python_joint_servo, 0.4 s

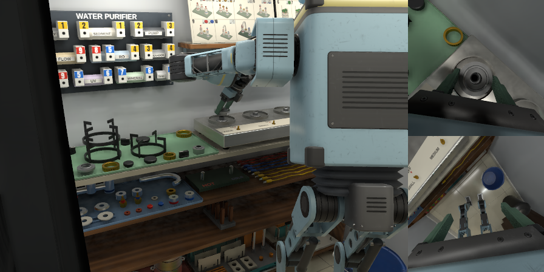R joints 111 30 -73 133 -79 103 -76, 310 -97 1053, 0 0 -100, 0 -100 0, 110. L joints 90 60 -82 118 -132 99 -64, 472 370 904, 26 43 -87, 85 -52 0, 71. Torso joints 448. Base. Camera -1009 421 1287, 95 2 -33, 2 -100 1
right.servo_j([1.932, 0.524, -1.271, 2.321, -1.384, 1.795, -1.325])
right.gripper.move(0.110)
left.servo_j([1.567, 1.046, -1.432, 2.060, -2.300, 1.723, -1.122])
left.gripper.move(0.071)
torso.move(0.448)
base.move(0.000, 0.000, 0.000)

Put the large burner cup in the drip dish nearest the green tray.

left.servo_j([1.563, 1.046, -1.433, 2.058, -2.304, 1.718, -1.123])
left.gripper.move(0.064)
